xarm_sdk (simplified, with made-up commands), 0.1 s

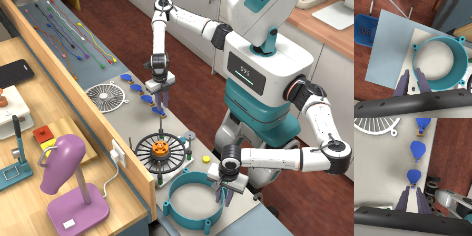R 350 -287 76, -2 4 -100, -100 1 2, 24. L 466 279 119, 0 0 -100, 47 -88 0, 26. Base. Camera 1010 739 1272, -41 -56 -72, -81 58 1
right.set_servo_cartesian([349.9, -287.0, 75.6, 179.0, 2.2, -90.4])
right.set_gripper_position(158)
left.set_servo_cartesian([466.3, 279.1, 119.3, 179.9, 0.1, 27.8])
left.set_gripper_position(170)
base.move(0.0, 0.0, 0.0)

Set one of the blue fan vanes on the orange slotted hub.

right.set_servo_cartesian([349.9, -287.0, 73.1, 179.0, 2.2, -90.4])
left.set_servo_cartesian([466.3, 279.1, 119.4, 179.9, 0.1, 27.8])
base.move(-0.2, 0.0, 0.0)
